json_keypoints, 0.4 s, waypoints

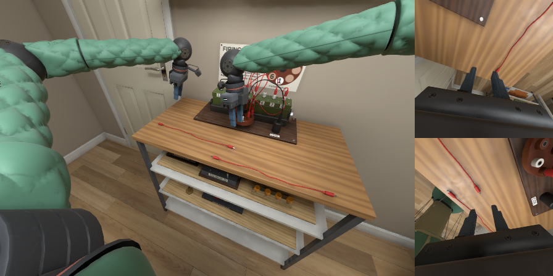R 649 140 977, -8 -20 -98, 93 -36 -1, 34. L 740 475 991, -3 21 -98, -99 -17 -1, 34. Base. Camera 140 40 1305, 70 32 -64, 41 -91 0
{"right": {"points": [659.0, 164.4, 1094.1, 623.5, 149.7, 977.2, 674.4, 130.3, 976.9]}, "left": {"points": [743.4, 449.8, 1108.3, 712.8, 470.7, 991.0, 766.5, 479.9, 991.3]}, "base": [0.0, 0.0, 0.000]}

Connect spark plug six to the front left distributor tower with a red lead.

{"right": {"points": [641.3, 219.3, 1006.3, 606.4, 151.2, 909.9, 660.5, 145.4, 909.8]}, "left": {"points": [661.5, 467.5, 1008.7, 635.8, 539.6, 912.4, 690.2, 538.6, 912.5]}}
